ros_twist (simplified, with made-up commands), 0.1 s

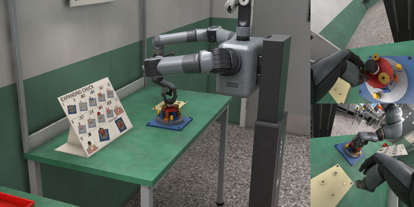R 610 -240 171, 0 0 -100, -35 94 0, 28, tips 17 25 123, 26 69 125, 6 70 124, -13 40 66. L 466 -71 111, 0 0 -100, 68 73 0, 15, tips 20 -30 123, 25 -63 124, 6 -61 124, -13 -42 57. Base. Camera -497 1934 813, 44 -84 -31, -89 -46 0

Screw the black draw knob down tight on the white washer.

right_twist: {linear: {x: 0.000, y: 0.000, z: 0.000}, angular: {x: 0.00, y: 0.00, z: 0.00}}
right_gripper: {position: 0.028}
right_thumb: {thumb_x: 0.000, thumb_y: 0.000, thumb_z: 0.000}
right_index: {index_x: 0.000, index_y: 0.000, index_z: 0.000}
right_middle: {middle_x: 0.000, middle_y: 0.000, middle_z: 0.000}
right_ring: {ring_x: 0.000, ring_y: 0.000, ring_z: 0.000}
left_twist: {linear: {x: 0.003, y: -0.004, z: 0.000}, angular: {x: 0.00, y: 0.00, z: -0.63}}
left_gripper: {position: 0.000}
left_thumb: {thumb_x: 0.000, thumb_y: 0.000, thumb_z: 0.000}
left_index: {index_x: 0.000, index_y: 0.000, index_z: 0.000}
left_middle: {middle_x: 0.000, middle_y: 0.000, middle_z: 0.000}
left_ring: {ring_x: -0.002, ring_y: -0.012, ring_z: -0.009}
cmd_vel: {linear: {x: 0.000, y: 0.000}, angular: {z: 0.00}}
